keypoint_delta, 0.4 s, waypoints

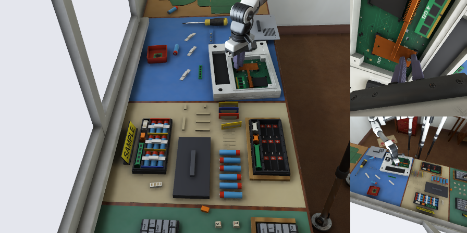R 185 878 1187, 0 100 0, -79 0 -61, 13. Base. Camera 1679, -5 69 72, 100 8 0

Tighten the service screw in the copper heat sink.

R500501500489499493510499508 B500500500
